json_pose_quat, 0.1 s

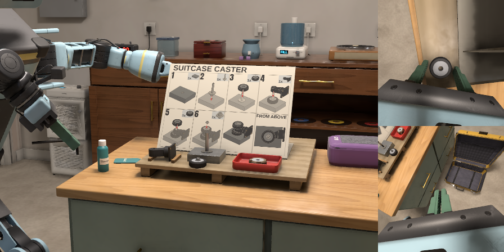R 515 -38 872, 41 49 -77, 76 -65 0, 4. L 313 744 720, 25 0 -97, -3 -100 0, 62. Base. Camera 1309 -791 1154, -54 81 -23, 84 55 -1
{"right": {"position": [0.515, -0.038, 0.872], "rotation": [0.143, -0.853, -0.396, -0.307], "gripper": 0.004}, "left": {"position": [0.313, 0.744, 0.720], "rotation": [0.000, 0.992, -0.013, 0.128], "gripper": 0.062}, "base": [0.000, 0.000, 0.000]}

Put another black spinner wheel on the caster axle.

{"right": {"gripper": 0.000}, "left": {"position": [0.312, 0.744, 0.720], "gripper": 0.039}}
